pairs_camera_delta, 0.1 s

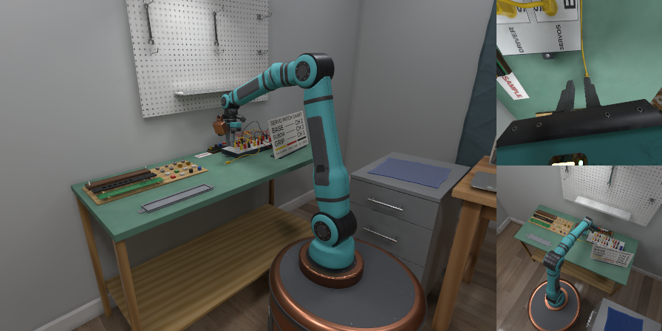R -96 -111 1527, -3 98 19, 80 14 -58, 19. Base. Camera 1252, -2 -94 -34

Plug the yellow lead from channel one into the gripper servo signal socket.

position x=+1 y=+16 z=-11 rotation rx=-9.3 ry=-2.2 rz=+8.2 | base forward=+0 left=+0 turn_left=+0.0
